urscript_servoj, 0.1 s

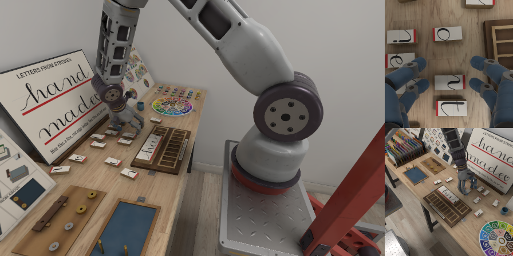R joints 13 48 112 -66 31 -131, 746 -239 51, 0 -48 -88, -100 1 0, 62, tips 18 -39 147, 18 39 147, -18 39 146, -18 -39 147. Torso joints 472. Base. Camera 399 419 521, 10 -84 -54, -98 -18 9
servoj([0.2337, 0.8301, 1.9524, -1.1603, 0.5388, -2.2916])
rq_move(130)
set_thumb([0.018, -0.039, 0.147])
set_index([0.018, 0.039, 0.147])
set_middle([-0.018, 0.039, 0.146])
set_ring([-0.018, -0.039, 0.147])
set_torso([0.472])
set_base([0.000, 0.000, 0.0000])

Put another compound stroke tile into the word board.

servoj([0.2339, 0.8298, 1.9564, -1.1712, 0.5353, -2.2800])
rq_move(129)
